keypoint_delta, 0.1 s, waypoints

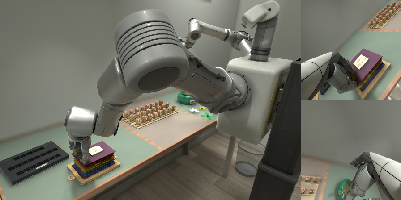R 210 251 1354, 0 100 0, -31 0 95, 104, tips 9 -10 133, 25 112 135, 7 113 135, -11 113 131. L -222 475 618, 0 100 1, 48 1 -88, 20, tips 15 -31 134, 26 -66 136, 7 -67 136, -11 -43 71. Base. Camera 569, 2 36 93, 100 -5 0

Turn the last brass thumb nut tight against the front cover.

R500500500501500500500500500 L501500501490499512507500483t501488497i499505498m500506497r500500497 B500500500
